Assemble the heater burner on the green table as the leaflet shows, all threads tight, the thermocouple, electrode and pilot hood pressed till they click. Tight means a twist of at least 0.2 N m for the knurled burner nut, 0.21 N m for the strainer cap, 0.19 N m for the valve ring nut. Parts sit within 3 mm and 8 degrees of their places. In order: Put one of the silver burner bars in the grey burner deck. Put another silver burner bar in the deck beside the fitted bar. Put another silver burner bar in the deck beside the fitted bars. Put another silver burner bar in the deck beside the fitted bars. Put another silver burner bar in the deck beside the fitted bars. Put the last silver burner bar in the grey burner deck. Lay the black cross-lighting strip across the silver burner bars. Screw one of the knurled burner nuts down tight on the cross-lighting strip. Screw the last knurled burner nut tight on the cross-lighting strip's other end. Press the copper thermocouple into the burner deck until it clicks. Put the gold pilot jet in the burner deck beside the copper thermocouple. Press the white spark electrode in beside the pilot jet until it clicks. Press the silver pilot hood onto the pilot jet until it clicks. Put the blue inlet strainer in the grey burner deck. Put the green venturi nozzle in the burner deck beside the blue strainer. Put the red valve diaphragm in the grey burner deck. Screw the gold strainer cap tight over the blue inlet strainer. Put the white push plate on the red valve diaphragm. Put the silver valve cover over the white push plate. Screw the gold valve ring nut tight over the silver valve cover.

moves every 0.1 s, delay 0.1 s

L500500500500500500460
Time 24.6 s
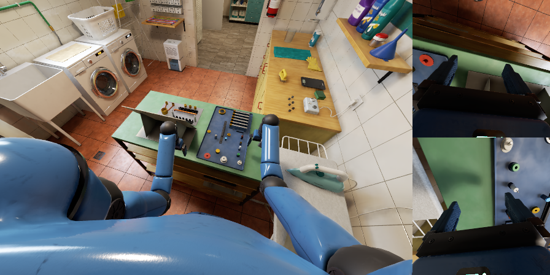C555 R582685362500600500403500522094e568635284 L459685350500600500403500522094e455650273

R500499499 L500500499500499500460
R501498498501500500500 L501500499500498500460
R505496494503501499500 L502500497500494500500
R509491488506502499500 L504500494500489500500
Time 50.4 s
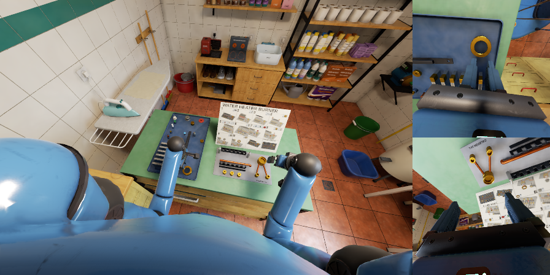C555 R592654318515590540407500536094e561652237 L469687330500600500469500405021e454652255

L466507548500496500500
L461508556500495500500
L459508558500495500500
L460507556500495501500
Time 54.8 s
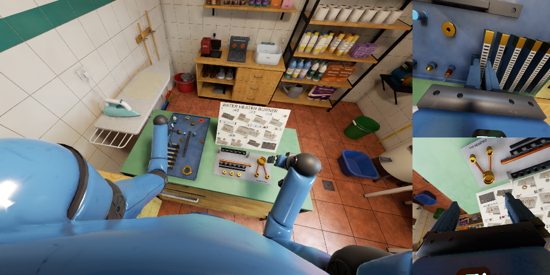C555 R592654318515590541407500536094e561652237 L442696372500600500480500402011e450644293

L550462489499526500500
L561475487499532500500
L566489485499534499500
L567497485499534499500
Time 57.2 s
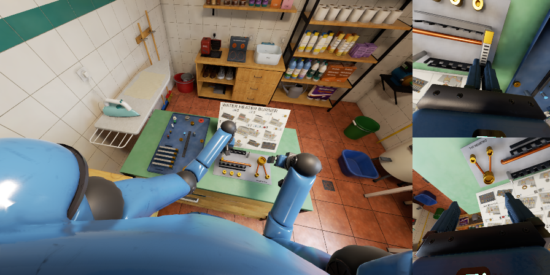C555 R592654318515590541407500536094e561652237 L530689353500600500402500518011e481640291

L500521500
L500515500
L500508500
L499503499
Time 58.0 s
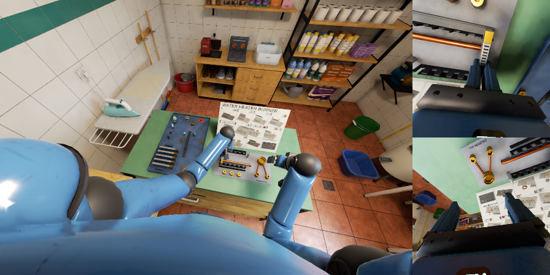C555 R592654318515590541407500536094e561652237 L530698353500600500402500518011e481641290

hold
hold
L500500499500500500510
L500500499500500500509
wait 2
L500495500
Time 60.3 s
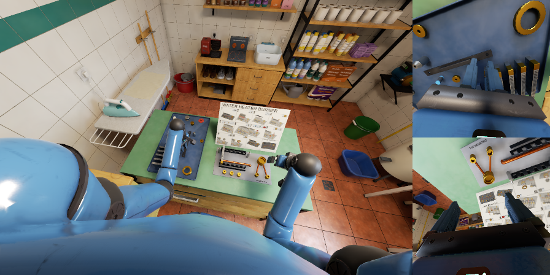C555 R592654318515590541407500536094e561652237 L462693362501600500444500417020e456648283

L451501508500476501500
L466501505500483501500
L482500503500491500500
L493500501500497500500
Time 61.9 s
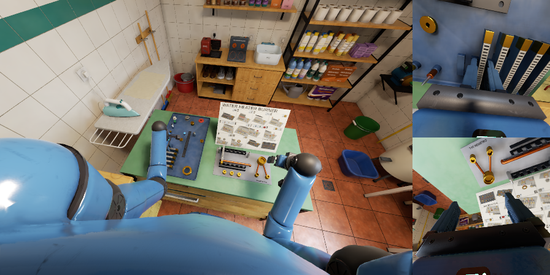C555 R592654318515590541407500536094e561652237 L439702365500600500482500402020e450647286

L500500500
hold
L500500500500500500480
hold
L500499500
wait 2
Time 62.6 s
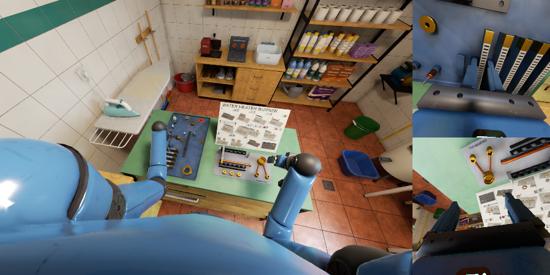C555 R592654318515590541407500536094e561652237 L439702365500600500482500402013e450647286

hold
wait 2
L500497500
L500490500
L501481499
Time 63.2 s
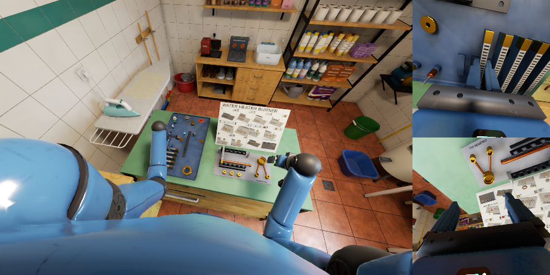C555 R592654318515590541407500536094e561652237 L439701365500600500482500402011e450647286

L507466498500503500500
L517455497499508500500
L533460496499515500500
L548472494499522499500
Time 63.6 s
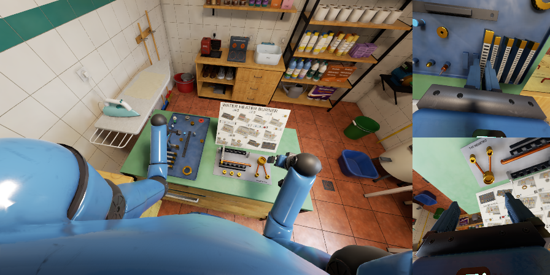C555 R592654318515590541407500536094e561652237 L443688365500600500477500403011e451646287

L557486491499526499500
L562496491500529500500
L564500491500530500500
L564499491500530499500
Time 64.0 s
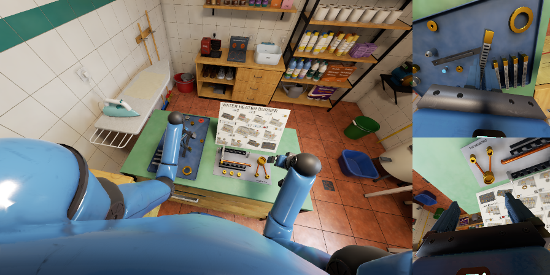C555 R592654318515590540407500536094e561652237 L470680361499600500438500422011e457647286

L563497490500529499500
L563496490500529499500
L564497491499530500500
L564498492499530500500
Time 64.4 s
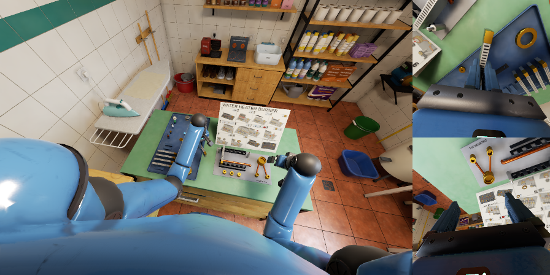C555 R592654318515590541407500536094e561652237 L498679357500600500410500456011e466645287

L563499491500529499500
L562500491500528499500
L555506492500526499500
L545512493500522499500
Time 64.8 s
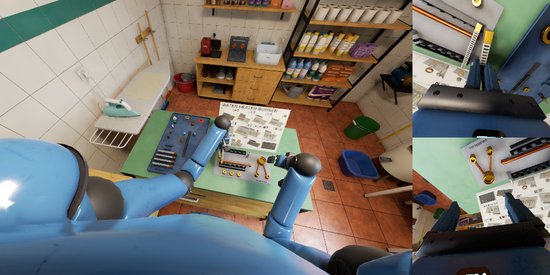C555 R592654318515590541407500536094e561652237 L525679354499600500400499498011e478641291

L531521496500514499500
L517526498500508499500
L507521499
L501512500
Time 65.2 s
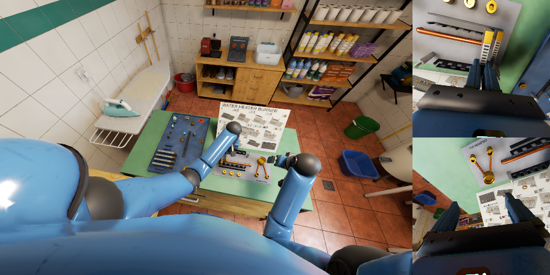C555 R592654318515590541407500536094e561652237 L536689352500600499402500517011e484638292

L500505500
hold
hold
hold
hold
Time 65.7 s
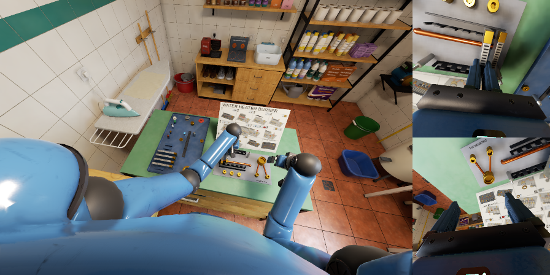C555 R592654318515590541407500536094e561652237 L537691352500600500402500517011e485639292

L500505500
L500511500
L500514499
L500513499
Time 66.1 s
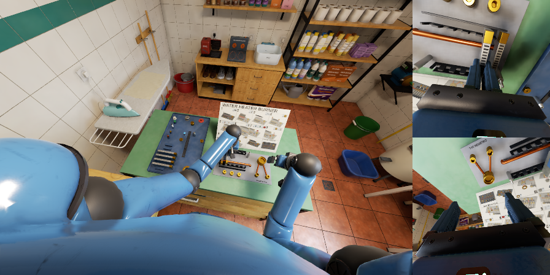C555 R592654318515590541407500536094e561652237 L537694352500600500401500517011e485639292

L500509500
L500505500
hold
hold
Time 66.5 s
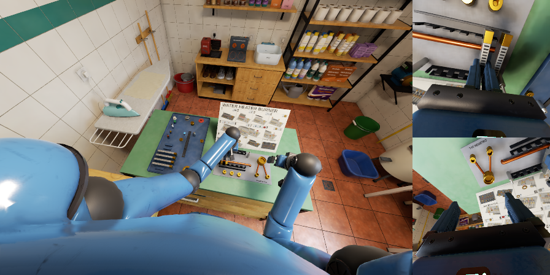C555 R592654318515590541407500536094e561652237 L537698352500600500401500517011e484639291

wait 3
L500499499
hold
hold
L500500499500501500510
L500500499500501500509
hold
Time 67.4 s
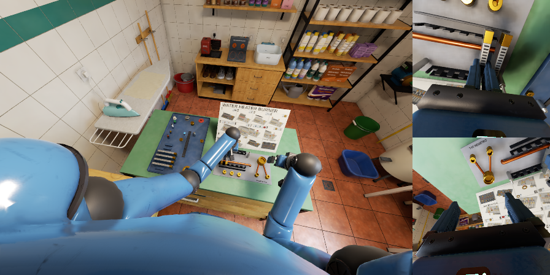C555 R592654318515590541407500536094e561652237 L537698352500600500402500518011e484639291

hold
L500498500
L500491500
L500484500
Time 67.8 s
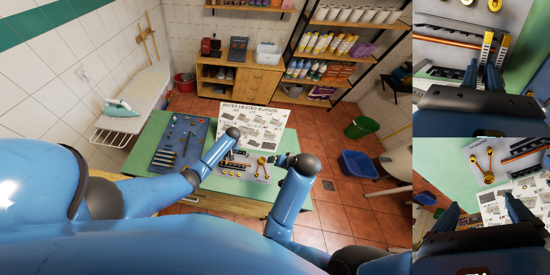C555 R592654318515590541407500536094e561652237 L537697352500600500402500518020e484639291

L498484500500499500500
L494489500500497500500
L482495501500492500500
L469499502500486500500
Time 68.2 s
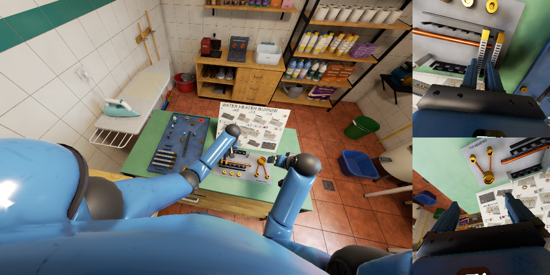C555 R592654318515590541407500536094e561652237 L535691352500600500401500515020e484639291

L454500503500479500500
L443501504500474500500
L439502503500473501500
L438502503500472501500
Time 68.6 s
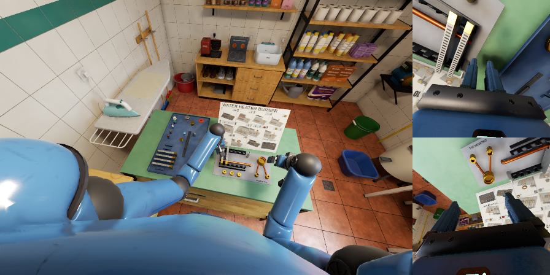C555 R592654318515590541407500536094e561652237 L513691353501600500402501481020e474644286

L439502504500472500500
L439502504500472500500
L438502504500472501500
L438502504500472501500
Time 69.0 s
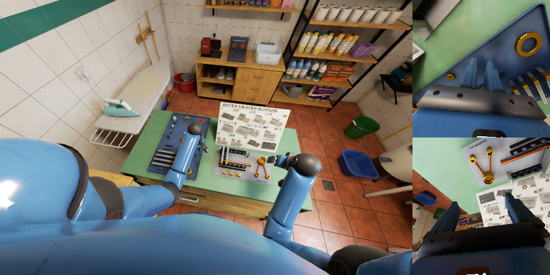C555 R592654318515590541407500536094e561652237 L486692355501600500419501442020e463648280

L438501504499472501500
L438501504499472501500
L439502504500473501500
L442502504501474501500
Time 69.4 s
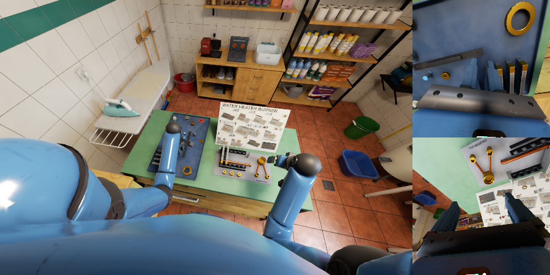C555 R592654318515590541407500536094e561652237 L462693356501600499446500416020e456649278

L451502503500478501500
L463501503500483501500
L477500502500489501500
L489500501500495500500
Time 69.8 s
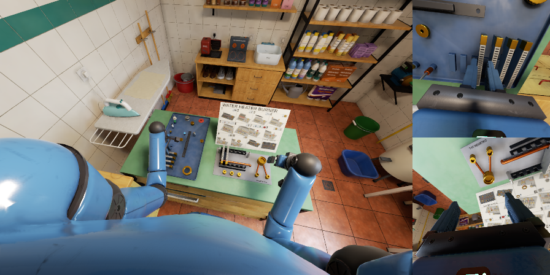C555 R592654318515590541407500536094e561652237 L440694357500600500479500402020e451649279

L496500501
hold
L500499500500500501500
hold
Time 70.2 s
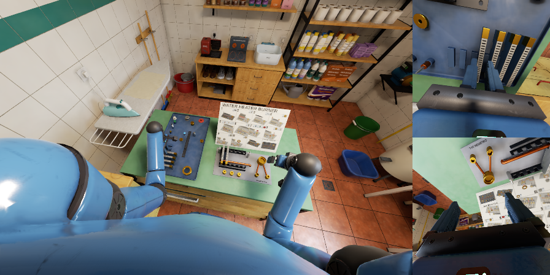C555 R592654318515590541407500536094e561652237 L438694358500600500481500402020e450649280

L500500500
L500501500
L501506500500499500500
L501511501
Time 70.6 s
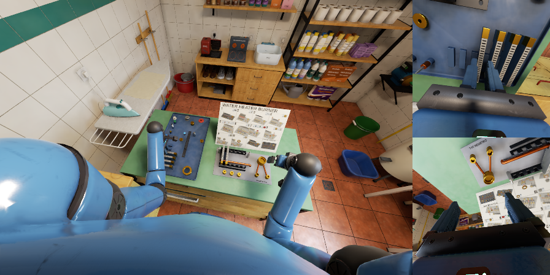C555 R592654318515590541407500536094e561652237 L438694358500600500482500402020e450649280

L501515501
L500516500
L500512500501499500500
L500507500
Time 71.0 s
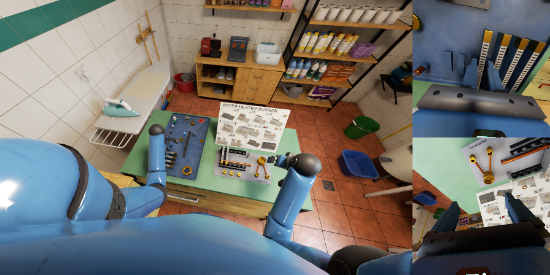C555 R592654318515590541407500536094e561652237 L438701358500600500482500402020e450649279

L500502499500500500500
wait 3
L500500500500500500480
hold
hold
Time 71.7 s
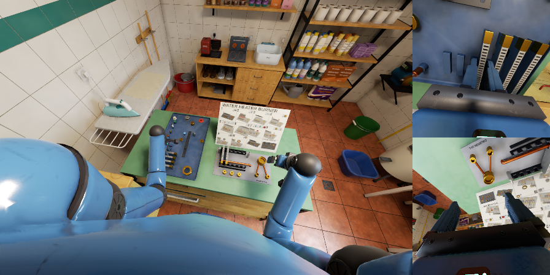C555 R592654318515590541407500536094e561652237 L438702358500600500483500401020e450649279

hold
hold
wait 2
L500499499
L500494499
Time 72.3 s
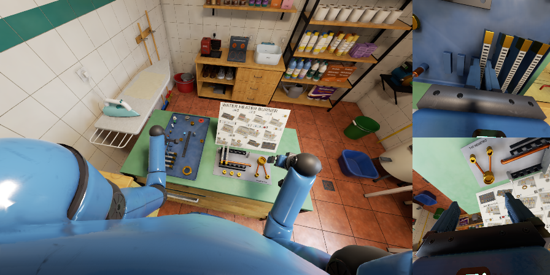C555 R592654318515590541407500536094e561652237 L438702358500600500483500402011e450649279

L500486499
L504473499500501500500
L512458499500505500500
L526458498500511500500
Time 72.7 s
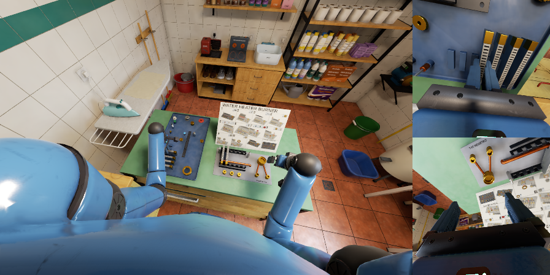C555 R592654318515590541407500536094e561652237 L440693357500600500481500402011e450649279

L544472497499519500500
L558486496499525500500
L566494496500528500500
L569498495500529499500
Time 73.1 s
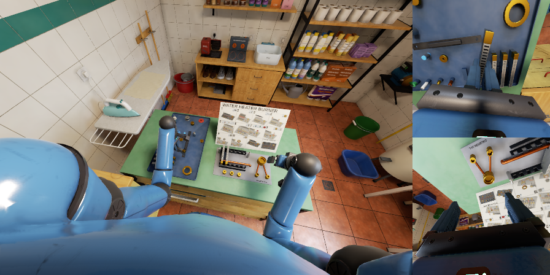C555 R592654318515590541407500536094e561652237 L456683357499600500457500410011e455649280

L569497495500530499500
L569495495500530499500
L569494495500530499500
L569493496500530499500
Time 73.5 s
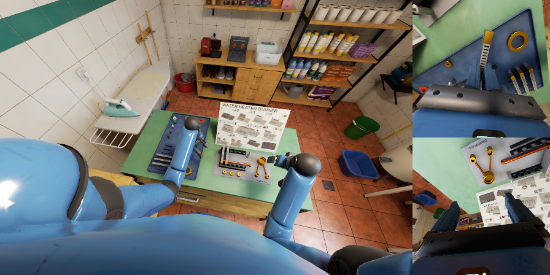C555 R592654318515590541407500536094e561652237 L490681354499600500419500442011e463648282

L569494495500529499500
L570496495500529499500
L570498495500530500500
L564502495500528500500
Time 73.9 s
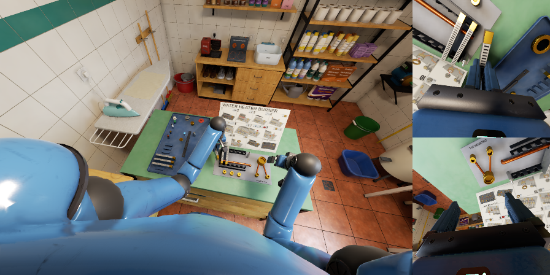C555 R592654318515590541407500536094e561652237 L516679352500600500403500477011e475643288

L556508496500524499500
L542517497500518499500
L526525498500511499500
L512525499500506499500
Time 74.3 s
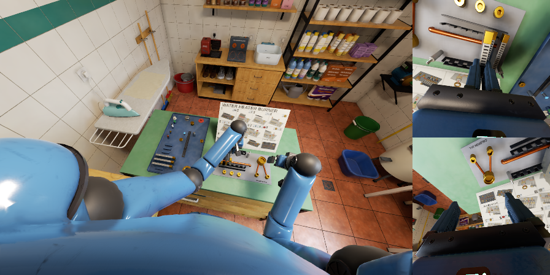C555 R592654318515590541407500536094e560652237 L541684350499600500401499514011e487637292

L504516500
L501508500
hold
L500500500
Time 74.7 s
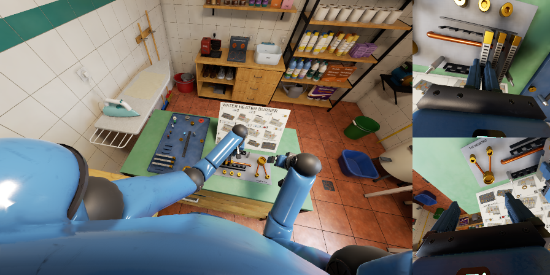C555 R592654318515590541407500536094e561652237 L544691350500600500402500518011e489636292

hold
hold
L499505500
L499511500
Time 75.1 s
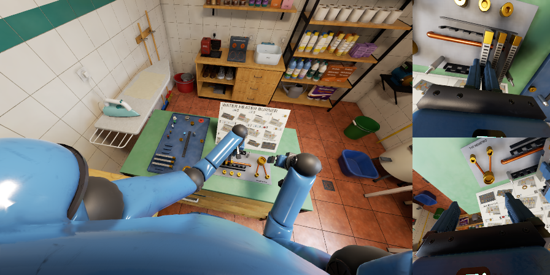C555 R592654318515590541407500536094e561652237 L544691351500600500402500518011e489636292

L500514500
L500513500
L500509500
L500504499
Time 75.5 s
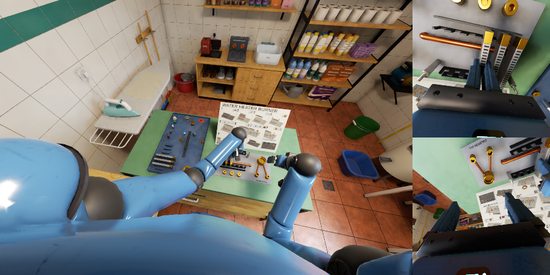C555 R592654318515590541407500536094e561652237 L543697351500600500402500518011e489636292

L500501499
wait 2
L500500500500500500510
L500500500500500500509
hold
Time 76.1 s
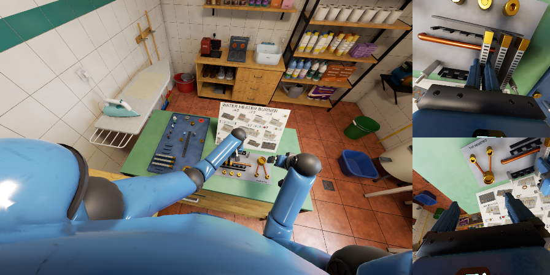C555 R592654318515590541407500536094e561652237 L544698350500600500402500518011e489637292

hold
L500498500
L500491500
L499484499
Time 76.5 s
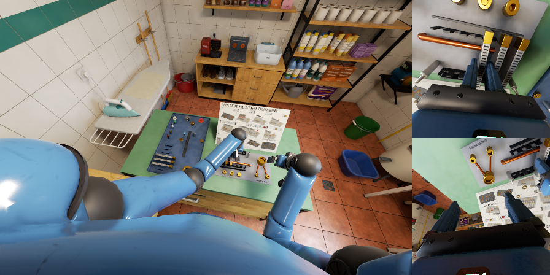C555 R592654318515590541407500536094e561652237 L544698351500600500402500518020e489637292

L498484499500499500500
L494489500500497500500
L481494500500492500500
L465499500500486500500
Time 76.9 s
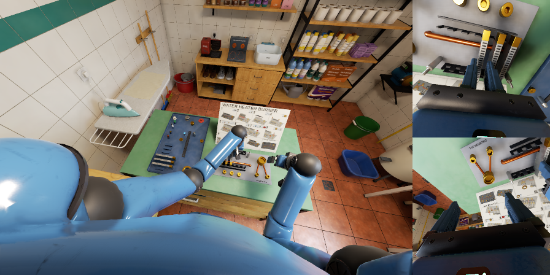C555 R592654318515590541407500536094e561652237 L542691351500600500401500516020e488637292

L450501500500479500500
L439502500499474500500
L433502500499473500500
L433502500500472501500
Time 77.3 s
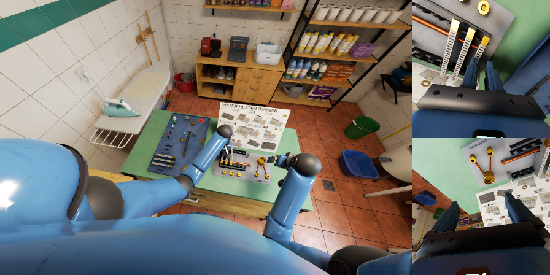C555 R592654318515590541407500536094e561652237 L522691350501600500401501486020e475644286

L433502500500472501500
L433502500500472501500
L432502500500472501500
L433502501500472501500
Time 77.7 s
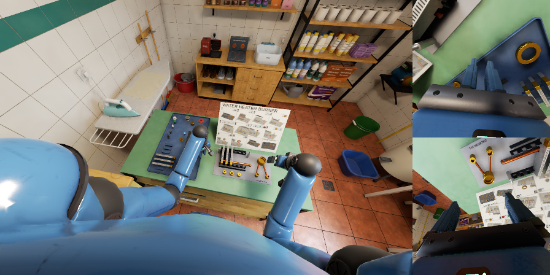C555 R592654318515590541407500536094e561652237 L492692350501600500416500446020e463649278

L433502501500472501500
L433502501500472501500
L433502500500472500500
L437501501500473501500
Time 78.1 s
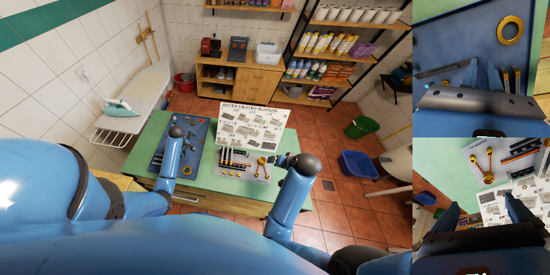C555 R592654318515590541407500536094e561652237 L463693350500600500446500416020e455650272

L446501501500478501500
L458502501500483501500
L474501501500489501500
L488500501500495501500
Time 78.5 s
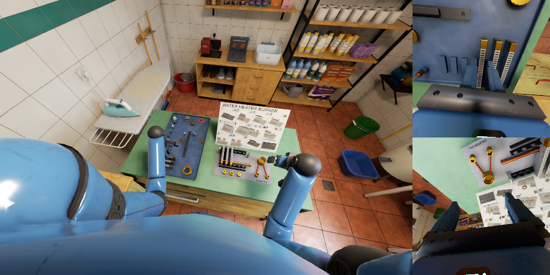C555 R592654318515590541407500536094e561652237 L440694350501600500477500403020e451650273

L496500500
L499500500
hold
hold
